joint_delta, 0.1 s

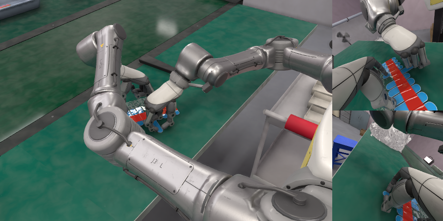R joints 52 51 -53 128 64 -60 20, 540 -49 5, -2 10 -99, 45 89 8, 2, tips 18 38 123, 18 65 124, 7 48 70, -11 45 63. L joints 78 11 -45 53 99 -97 -61, 652 -80 20, -14 9 -99, 50 87 1, 46, tips 12 -9 134, 16 -95 135, 7 -47 79, -11 -44 70. Torso joints 524. Camera 97 504 666, 47 -61 -64, -79 -61 0

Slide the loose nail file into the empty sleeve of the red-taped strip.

R505502502485513504484498t501507498i501495498m500500500r500500500 L499498494497495500499501t500501500i500501501m500500499r500500499
